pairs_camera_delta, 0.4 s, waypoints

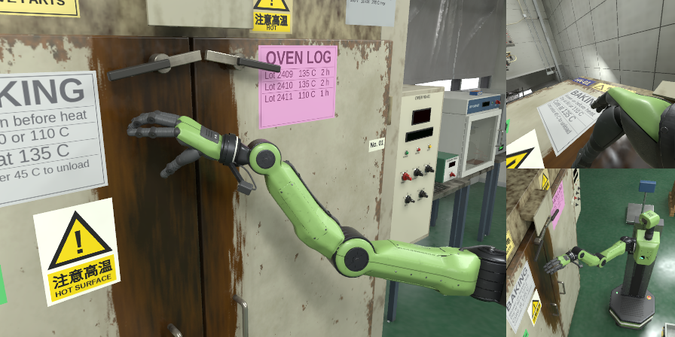R -200 -31 822, -93 29 24, -38 -70 -60, 96, tips 15 -12 123, 21 106 124, 4 106 125, -13 107 122. Camera 1700, -1 -96 -27

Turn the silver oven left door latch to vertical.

position x=-1 y=-88 z=-24 rotation rx=+0.0 ry=+0.2 rz=+0.0 thumb thumb_x=-1 thumb_y=+0 thumb_z=+0
